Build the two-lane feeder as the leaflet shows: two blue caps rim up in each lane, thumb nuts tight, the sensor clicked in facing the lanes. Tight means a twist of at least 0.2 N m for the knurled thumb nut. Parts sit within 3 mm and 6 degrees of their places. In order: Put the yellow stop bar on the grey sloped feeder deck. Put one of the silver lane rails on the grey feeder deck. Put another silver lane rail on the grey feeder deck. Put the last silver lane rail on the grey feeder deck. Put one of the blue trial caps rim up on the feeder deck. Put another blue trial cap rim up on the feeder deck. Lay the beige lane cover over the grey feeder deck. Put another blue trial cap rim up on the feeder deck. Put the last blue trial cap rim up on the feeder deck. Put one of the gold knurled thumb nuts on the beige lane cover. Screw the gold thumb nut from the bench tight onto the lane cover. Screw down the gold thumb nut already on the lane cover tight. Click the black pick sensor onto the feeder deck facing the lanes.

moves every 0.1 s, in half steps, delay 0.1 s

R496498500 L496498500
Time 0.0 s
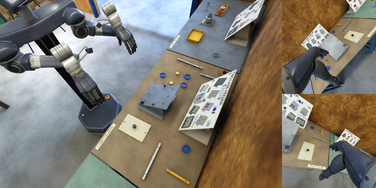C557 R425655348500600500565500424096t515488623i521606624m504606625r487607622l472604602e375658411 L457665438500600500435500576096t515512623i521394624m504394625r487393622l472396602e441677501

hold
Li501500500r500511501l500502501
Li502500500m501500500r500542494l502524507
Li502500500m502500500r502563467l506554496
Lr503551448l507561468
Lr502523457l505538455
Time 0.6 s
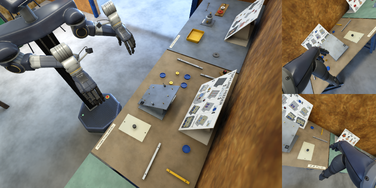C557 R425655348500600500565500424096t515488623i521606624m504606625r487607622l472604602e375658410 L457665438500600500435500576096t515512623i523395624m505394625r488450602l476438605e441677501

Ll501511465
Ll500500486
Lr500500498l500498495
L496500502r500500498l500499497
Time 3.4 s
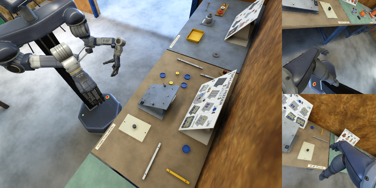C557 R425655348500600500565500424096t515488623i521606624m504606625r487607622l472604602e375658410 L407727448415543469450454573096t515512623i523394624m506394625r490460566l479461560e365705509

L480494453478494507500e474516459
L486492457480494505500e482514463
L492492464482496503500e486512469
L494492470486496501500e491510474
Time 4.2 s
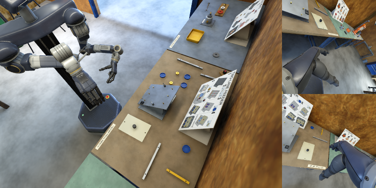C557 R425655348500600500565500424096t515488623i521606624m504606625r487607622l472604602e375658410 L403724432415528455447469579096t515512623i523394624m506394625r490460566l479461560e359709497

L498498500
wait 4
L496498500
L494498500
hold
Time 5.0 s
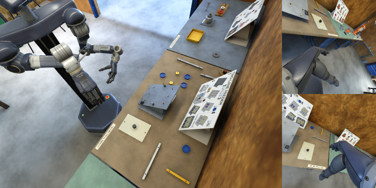C557 R425655348500600500565500424096t515488623i521606624m504606625r487607622l472604602e375658410 L403724432416528454447469579096t515512623i523394624m506394625r490460566l479461560e359709497

hold
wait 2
L498496492498500500500
L499492482494502500500e505508484
L500488470492502500500e507512474
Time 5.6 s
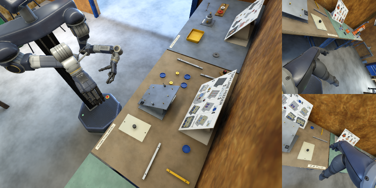C557 R425655348500600500565500424096t515488623i521606624m504606625r487607622l472604602e375658410 L403723430415527454447471580096t515512623i523394624m506394625r490460566l479461560e359710496

L500484458492502500500e510514468
L503478448490502497500e514518463
L507470442488502495500e520520457
L511462435488502493500e527520451
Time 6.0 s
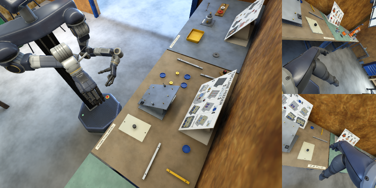C557 R425655348500600500565500424096t515488623i521606624m504606625r487607622l472604602e375658410 L404718419415524453448478583096t515512623i523394624m506394625r490460566l479461560e362714488

L516454431488504491500e535518446
L520446429487504489500e545518442
L522440429487504485500e553516443
L526434431489504481500
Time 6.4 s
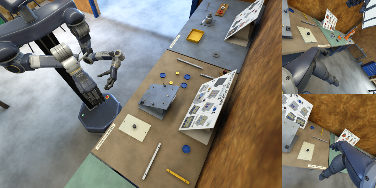C557 R425655348500600500565500424096t515488623i521606624m504606625r487607622l472604602e375658410 L409707403415527454450490586096t515512623i523394624m506394625r490460566l479461560e371718476

L529428435491504478500
L531426442493504474500e583500452
L531428450498504470500e592494463
L534432458502500466500e600488473
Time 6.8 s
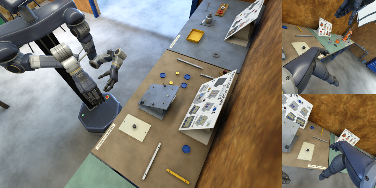C557 R425655348500600500565500424096t515488623i521606624m504606625r487607622l472604602e375658411 L417692390420541456453503588096t515512623i523394624m506394625r490460566l479461560e389718465

L532436466506500464500e601480481
L535446476510498462500e602470493
L537456482514494461500e602462505
L537468490518492461500e599456517
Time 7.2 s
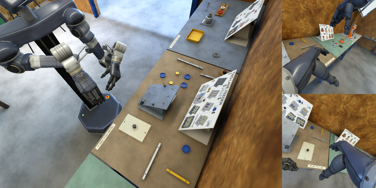C557 R425655348500600500565500424096t515488623i521606624m504606625r487607622l472604602e375658411 L425682385433561458454510588096t515512623i523394624m506394625r490460566l479461560e406714463

L538478500520492461500e595450527
L542488508522490461500e586446537
L543498514524488463500e578442544
L545506522526486465500e568438548
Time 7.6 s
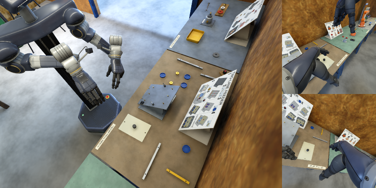C557 R425655348500600500565500424096t515488623i521606624m504606625r487607622l472604602e375658411 L437680386461586468450509586096t515512623i523394624m506394625r490460566l479461560e431700471

L547510529528486467500e557438551
L546514532526486471500e547438551
L544516536525486475500e537442550
L542516538523486477500e530446546
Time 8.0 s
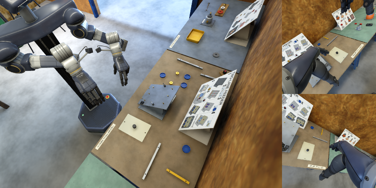C557 R425655348500600500565500424096t515488623i521606624m504606625r487607622l472604602e375658411 L448684393484597483442504582096t515512623i523394624m506394625r490460566l479461560e442687482

L538516538521488481500e522450541
L530514534519490485500e516458535
L524510529515492487500e511464527
L517508523511494491500e507474520
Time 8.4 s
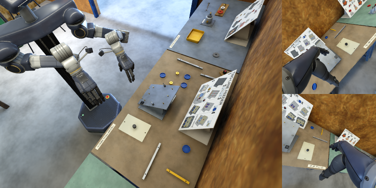C557 R425655348500600500565500424096t515488623i521606624m504606625r487607622l472604602e375658411 L457687401497600496436501577096t515512623i523394624m506394625r490460566l479461560e445677490

L511504517508496494500e505482512
L504500508504498496500
hold
hold
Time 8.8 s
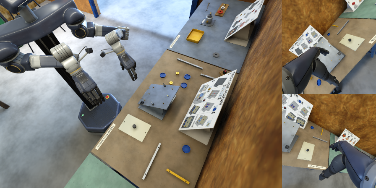C557 R425655348500600500565500424096t515488623i521606624m504606625r487607622l472604602e375658411 L459688404500600500435500576096t515512623i523394624m506394625r490460566l479461560e446675492

hold
Rr500499500
Ri501500500m501500500r500482501l500495503
Ri502500500r501452490l503467506
Ri502500500m502500500r502438461l507440489
Rr502457449l507443460
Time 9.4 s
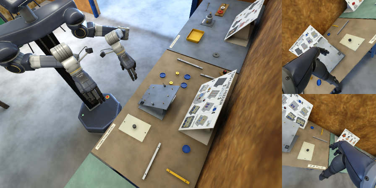C557 R425655348500600500565500424096t515488623i523605624m505606625r488557609l476568608e375658411 L459688404500600500435500576096t515512623i523394624m506394625r490460566l479461560e446675492

Rr501483462l502471455
Rr501498481l500496471
Rl500501489
Rr500500495l501500496
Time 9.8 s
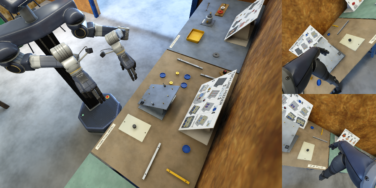C557 R425655348500600500565500424096t515488623i523606624m506606625r490540568l478539562e375658411 L459688404500600500435500576096t515512623i523394624m506394625r490460566l479461560e446675492

R496498498500500498500r500500498
R495492490498502496500e501504488
R493484478496506492500e501508474
R492474466495508490500e502508460
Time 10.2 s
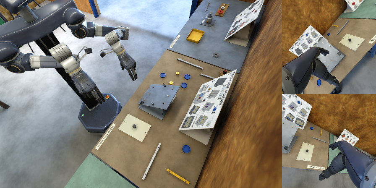C557 R425653346503600498564497423096t515488623i523606624m506606625r490540566l479539560e375659408 L459688404500600500435500576096t515512623i523394624m506394625r490460566l479461560e446675492

R488468453491508485500e501512450
R485462447489510483500e497516438
R481458443487510481500e492522425
R479456441487510481500e486522417
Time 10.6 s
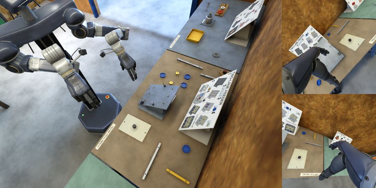C557 R423645334514598490557483420096t515488623i523606624m506606625r490540566l479539560e375662395 L459688404500600500435500576096t515512623i523394624m506394625r490460566l479461560e446675492

R477458441485510481500e479524409
R475462445483506483500e471524406
R475474451485504487500e461526404
R476486457486502491500e451526403
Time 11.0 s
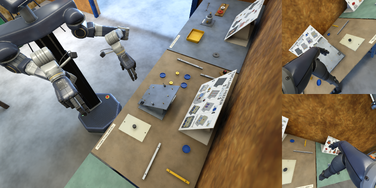C557 R419637321524594477550467420096t515488623i523606624m506606625r490540566l479539560e368667375 L459688404500600500435500576096t515512623i523394624m506394625r490460566l479461560e446675492

R476504463488498495500e439528405
R476520469492496500500e431526408
R475538475496496504500e424526416
R473556479500494508500e418524426
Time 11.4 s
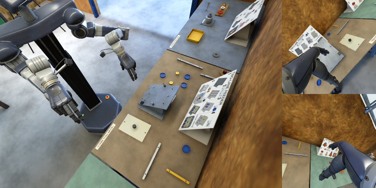C557 R414642314524592471551462423096t515488623i523606624m506606625r490540566l479539560e353673355 L459688404500600500435500576096t515512623i523394624m506394625r490460566l479461560e446675492

R469572484505494512500e413524435
R464584490511494515500e415520445
R462592494515496515500e414518453
R458594498517496515500e418516464
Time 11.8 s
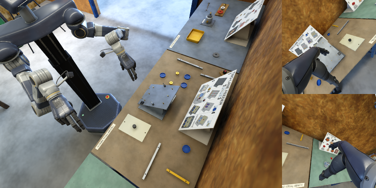C557 R407660312516596478558473423096t515488623i523606624m506606625r490540566l479539560e334678343 L459688404500600500435500576096t515512623i523394624m506394625r490460566l479461560e446675492

R456592504519496515500e425514474
R456584508521498515500e435510481
R457574510519500513500e445508487
R461564512517500511500e452508491
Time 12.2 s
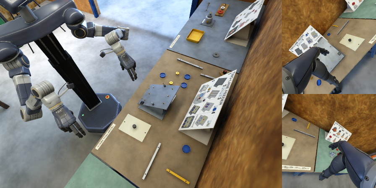C557 R398679313505600492561490421096t515488623i523606624m506606625r490540566l479539560e319681338 L459688404500600500435500576096t515512623i523394624m506394625r490460566l479461560e446675492

R469550512514500509500e464504494
R478532509510500507500e476502495
R486518505506500504500e488500497
hold
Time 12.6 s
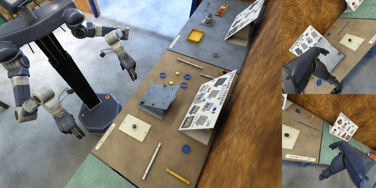C557 R393687316500600500561500421096t515488623i523606624m506606625r490540566l479539560e313682338 L459688404500600500435500576096t515512623i523394624m506394625r490460566l479461560e446675492

hold
L498500502
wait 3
R496498502
hold
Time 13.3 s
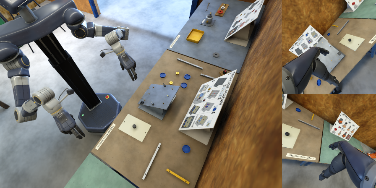C557 R393687316500600500561500421096t515488623i523606624m506606625r490540566l479539560e313682338 L459688404500600500435500576096t515512623i523394624m506394625r490460566l479461560e446675492

R496498502
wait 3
R498496502 L498504502
Re506504494 L498512502e502512498
Re510508493 L498522500e504522496
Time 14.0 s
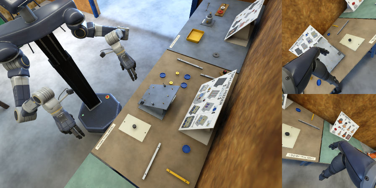C557 R392687316500600500561500421096t515488623i523606624m506606625r490540566l479539560e313682338 L459688404500600500435500576096t515512623i523394624m506394625r490460566l479461560e446676492

R498498500e513510491 L498528500e502528496
Re513510491 L498530500e502532498
Re513512489 L498532502e502534498
Re513510491 L498530502e502532498
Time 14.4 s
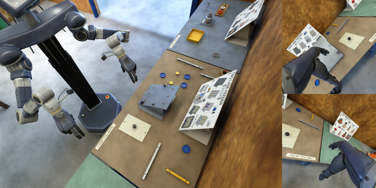C557 R393687316500600500561500421096t515488623i523606624m506606625r490540566l479539560e315684336 L459695404500600500435500576096t515512623i523394624m506394625r490460566l479461560e446682492

R496500502e510508493 L498526502e500528498
Re506506494 L498522502e500522496
R498500502 L496514502e500514496
hold
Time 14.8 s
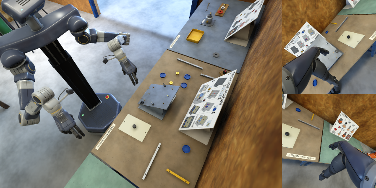C557 R392687316500600500561500421096t515488623i523606624m506606625r490540566l479539560e317687334 L459701404500600500435500576096t515512623i523394624m506394625r490460566l479461560e446689492

L498498500
hold
hold
hold
B503501503
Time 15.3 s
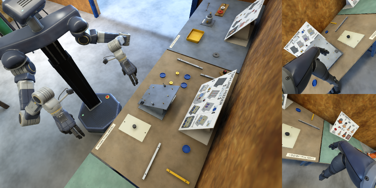C557 R392687316500600500561500421096t515488623i523606624m506606625r490540566l479539560e317687334 L459701404500600500435500576096t515512623i523394624m506394625r490460566l479461560e446689492

B509502509
B517503517
B524505525
B531507533
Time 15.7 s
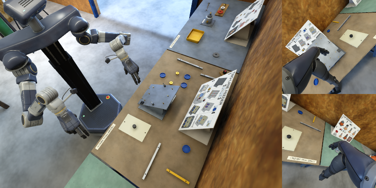C557 R404687315500600500565500424096t515488623i523606624m506606625r490540566l479539560e328687329 L466701406500600500431500573096t515512623i523394624m506394625r490460566l479461560e449688493

B538508539
B543509544
B547511549
B550512553
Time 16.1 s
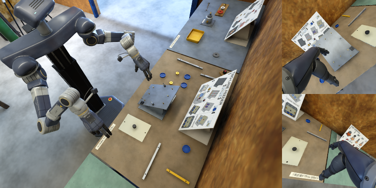C557 R437687315500600500574500433096t515488623i523606624m506606625r490540566l479539560e359687319 L486701413500600500422500563096t515512623i523394624m506394625r490460566l479461560e458688498

B553512555
B554513556
B555513557
B554513556
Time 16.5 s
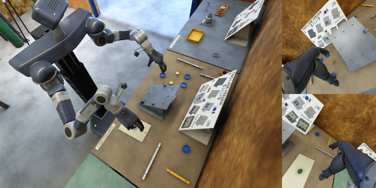C557 R479687322500600500584500446096t515488623i523606624m506606625r490540566l479539560e401687313 L510701427500600500413500549096t515512623i523394624m506394625r490460566l479461560e468689506

B552512555
B549512552
B546510547
B541509542
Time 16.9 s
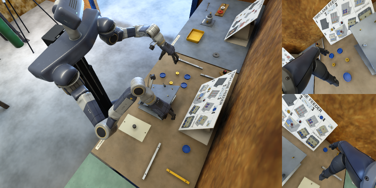C557 R516687335500600500592500460096t515488623i523606624m506606625r490540566l479539560e441687313 L530701444500600500406500534096t515512623i523394624m506394625r490460566l479461560e476689515

B535508537
B529506530
B522504523
B515503515
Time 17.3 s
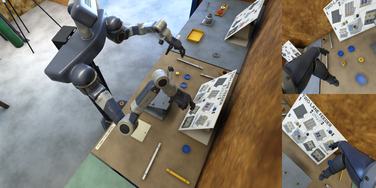C557 R537687345500600500595500469096t515488623i523606624m506606625r490540566l479539560e464687317 L541702455500600500403500525096t515512623i523394624m506394625r490460566l479461560e480689521

B507502507
hold
hold
hold
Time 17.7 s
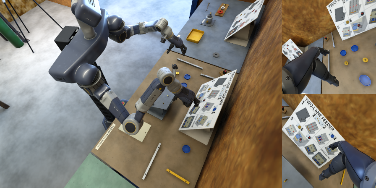C557 R539687347500600500596500471096t515488623i523606624m506606625r490540566l479539560e467687318 L542701457500600500403500524096t515512623i523394624m506394625r490460566l479461560e480689522

hold
hold
hold
hold
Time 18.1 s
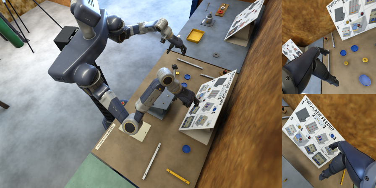C557 R539687347500600500596500471096t515488623i523606624m506606625r490540566l479539560e467687318 L542702457500600500403500524096t515512623i523394624m506394625r490460566l479461560e480689522

hold
R491508481500504500500t500505501i500491501m500494500
R488520461500510500500t500512501i500485501m500488500
R481532441500526500500t500512501i501486500m500488500
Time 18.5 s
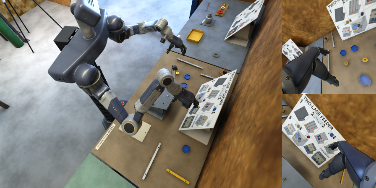C557 R538689343500600500594500467089t515493624i523596626m506600625r490540566l479539560e465689316 L542701457500600500403500524096t515512623i523394624m506394625r490460566l479461560e480689522

R476540425500542500500t500513500i501489500m500488500
R472546414500550500500t500512500i500488500m500488500
R472546414500554500500t500513500i500487500m500488500e465526488
R472546414500556500500t500512500i500488500m500488500e468522490
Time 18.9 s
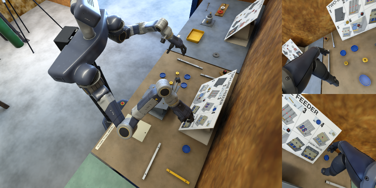C557 R533699326500600500577500436058t515509624i524580625m506585625r490540566l479539560e457695314 L542701457500600500403500524096t515512623i523394624m506394625r490460566l479461560e480689522

R474546415498556500500t500511500i500488500m500488500e472522495
R476546417498556500500t500510500i500490500m500488500e478520499
R476546419500554500500t500509500i500495500m500489500e482516501
R476546419500554500500t500508500i500497500m500495500e486512501
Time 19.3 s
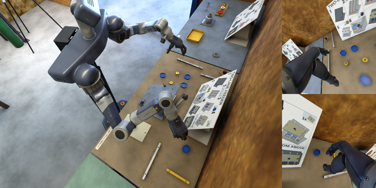C557 R528710307500600500544500410031t515522624i524568625m506570625r490540566l479539560e451700313 L542701457500600500403500524096t515512623i523394624m506394625r490460566l479461560e480689522

R476546419498556500500t500503500m500497500
R478546421498556500500t500500499
R480546421500554500500t500505499i499496499m500496499r500500499l500500499
R480546421500554500500t500502500i500499500m500499500r500501500
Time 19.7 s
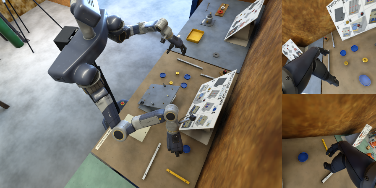C557 R523720289500600501503501400024t515526624i524566625m506566625r490540566l479539560e451701314 L542701457500600500403500524096t515512623i523394624m506394625r490460566l479461560e480689522

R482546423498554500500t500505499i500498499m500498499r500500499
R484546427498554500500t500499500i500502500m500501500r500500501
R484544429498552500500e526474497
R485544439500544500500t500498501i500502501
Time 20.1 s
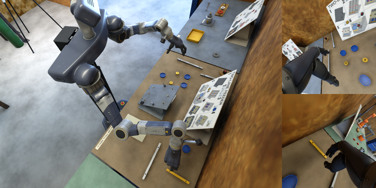C557 R520731273500600500463500407022t515528624i523566625m506565625r490540566l478539559e455698314 L542701457500600500403500524096t515512623i523394624m506394625r490460566l479461560e480689522

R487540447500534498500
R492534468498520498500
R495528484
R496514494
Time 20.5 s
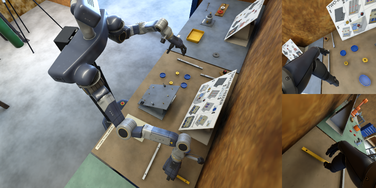C557 R518739265500600500448500415023t515528624i523566626m506566625r490540567l478539559e458695315 L542701457500600500403500524096t515512623i523394624m506394625r490460566l479461560e480689522

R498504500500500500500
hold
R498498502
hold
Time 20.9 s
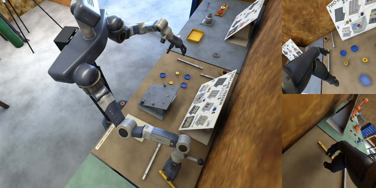C557 R518739264500600500448500415023t515528624i523566626m506566625r490540567l478539559e458695315 L542701457500600500403500524096t515512623i523394624m506394625r490460566l479461560e480689522

hold
R488490497500506500500
R476482493500512500500
R461478486500522500500
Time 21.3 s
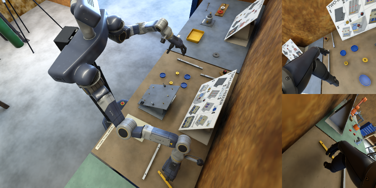C557 R517738264500600500445500416023t515528624i523566626m506566625r490540567l478539559e458695315 L542701457500600500403500524096t515512623i523394624m506394625r490460566l479461560e480689522

R451482483500530500500
R455496486500530500500
R466510490500524500500
R480518495500516500500
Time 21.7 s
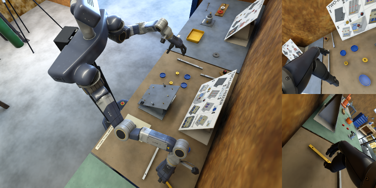C557 R507737260500600500428500430023t515528624i523566626m506566625r490540567l478539559e456695313 L542701457500600500403500524096t515512623i523394624m506394625r490460566l479461560e480689522

R490518499500510500500
R496510502
R498502502
hold
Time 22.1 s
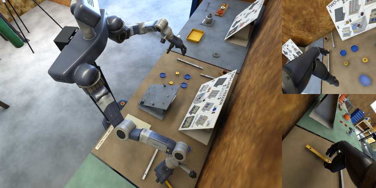C557 R506739260500600500425500433023t515528624i523566626m506566625r490540567l478539559e456696313 L542701457500600500403500524096t515512623i523394624m506394625r490460566l479461560e480689522

hold
hold
hold
R500498502
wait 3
R492494500500504500500
R486490497500506500500
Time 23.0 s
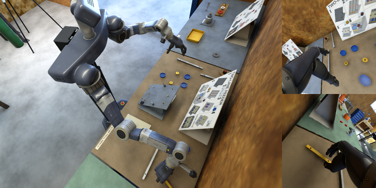C557 R506739261500600500425500434023t515528624i523566626m506566625r490540567l478539559e456695313 L542701457500600500403500524096t515512623i523394624m506394625r490460566l479461560e480689522

R484492497500508500500
R486496497500510500500
R490502497500508500500
R496506500
